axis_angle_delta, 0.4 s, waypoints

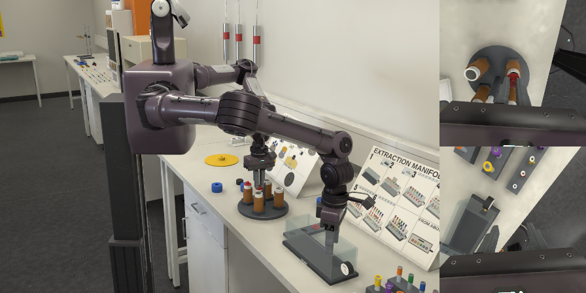R 555 -305 171, 0 0 -100, -37 -93 0, 53. L 356 172 134, 0 0 -100, -88 -47 0, 11. Base. Camera 356 -1365 810, -9 94 -32, 100 9 -2

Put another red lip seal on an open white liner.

right position: 0.2 -0.2 -0.2; rotation: 0.15 -0.36 -0.92 0.8
left position: 0.0 0.2 -0.6; rotation: 0.14 0.04 -0.99 0.7; gripper: 0.0
base: 0.0 0.0 0.0
